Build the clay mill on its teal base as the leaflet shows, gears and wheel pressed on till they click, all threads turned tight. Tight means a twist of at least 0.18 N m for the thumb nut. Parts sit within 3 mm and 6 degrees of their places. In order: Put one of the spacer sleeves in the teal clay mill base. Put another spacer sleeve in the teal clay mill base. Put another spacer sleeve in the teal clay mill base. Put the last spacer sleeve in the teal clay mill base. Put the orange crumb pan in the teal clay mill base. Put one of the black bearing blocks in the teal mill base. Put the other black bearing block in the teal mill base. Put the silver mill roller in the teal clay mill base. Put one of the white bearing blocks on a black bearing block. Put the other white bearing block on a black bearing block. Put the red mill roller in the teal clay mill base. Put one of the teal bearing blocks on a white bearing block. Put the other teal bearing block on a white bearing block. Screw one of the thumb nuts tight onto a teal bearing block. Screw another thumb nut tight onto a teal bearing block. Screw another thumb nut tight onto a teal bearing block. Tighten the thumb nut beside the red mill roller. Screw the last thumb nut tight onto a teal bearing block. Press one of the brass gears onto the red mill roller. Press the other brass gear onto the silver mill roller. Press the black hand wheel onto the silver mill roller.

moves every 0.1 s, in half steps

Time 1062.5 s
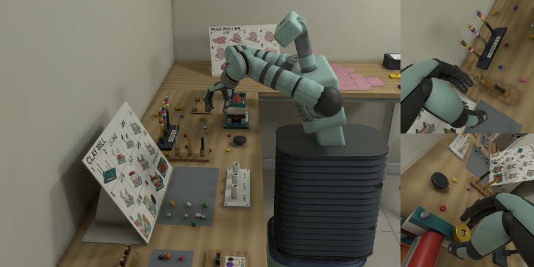C525 R530665683500600500464500407034t513515605i520563605m505560604e548638776 L515639596500600500586500449040t512487604i520434605m505434605e596616550

hold
Rt500503500i500498500m500498501
R502498502t500509500i500492500m500491500
Rt500507500i500493500m500494500
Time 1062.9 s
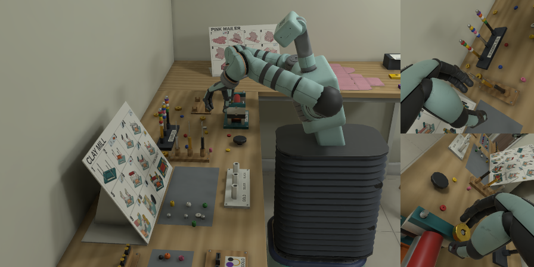C525 R530665683500600500464500407030t513518605i520561605m505560605e548639776 L514639596500600500586500449040t512487604i520434605m505434605e596616550

Rt500507499i500497500m500498499
Rt501515496i499494499m500495498
Rt502523492i499491497m500490496
R502496502t502523492i499490497
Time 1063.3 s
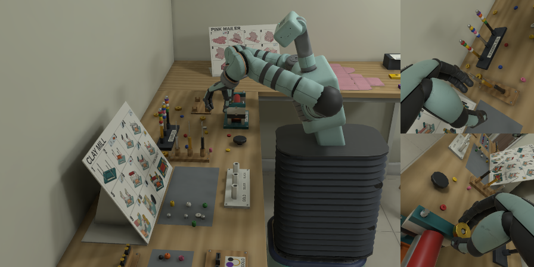C525 R530665683500600500464500407020t513523604i520556605m505556604e548639776 L515639596500600500586500449040t512487604i520434605m505434605e596616550

R502496500500504500500t502523492i499489497m500490496
R502496500500522500500
R502496500500544500500
R502496500500554500500i498490497
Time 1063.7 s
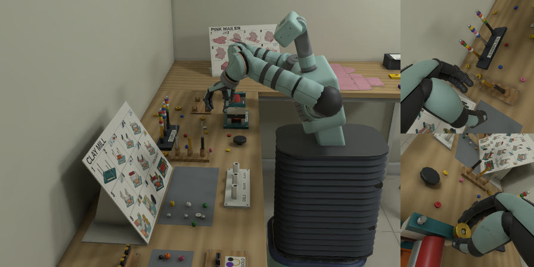C525 R530665683500600500445500417019t510524604i520555605m506556604e549635776 L515639596500600500586500449040t512487604i520434605m505434605e596616550

R502496502500550502500
R500496502498532502500t507523492m499489496
hold
Rt511523492m498488496
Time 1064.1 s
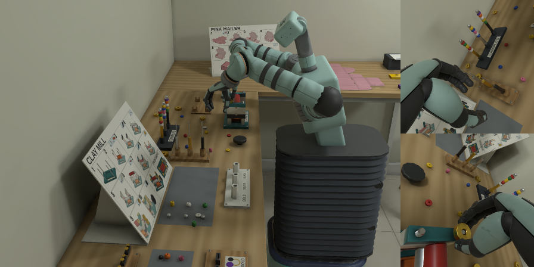C525 R530665683500600499430499429019t507524604i520554605m506556605e549630774 L515639596500600500586500449040t512487604i520434605m505434605e595617550

hold
R500496502500504500500
R500496502500524500500t511523491m500490496
R502496502500546500500
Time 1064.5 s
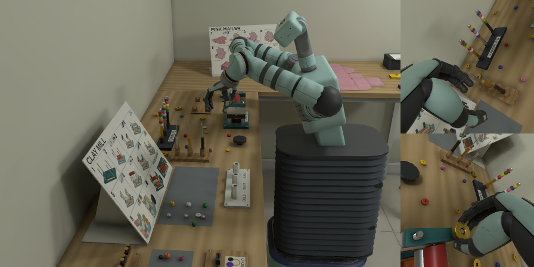C525 R530665684500600500422499438018t509524604i520555605m505554604e549628774 L514639596500600500586500449040t512487604i520434605m505434605e595617550

R504496501500558500500
R504496499500558500500t512523492i498489497
R505496497500538500500t512522492i498488496m500493497
hold
